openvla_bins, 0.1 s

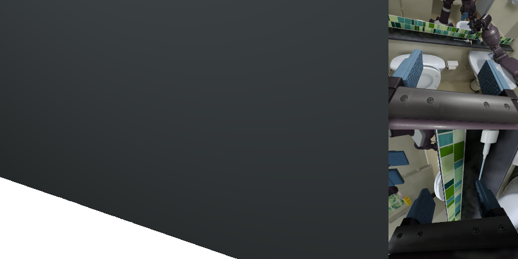R -138 148 1149, -22 97 -6, 23 11 97, 70. L 425 -245 1284, -66 57 -48, -75 -45 49, 94. Camera 911, -5 -83 -55

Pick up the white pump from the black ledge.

123 128 132 149 137 136 190 128 128 128 128 128 128 255
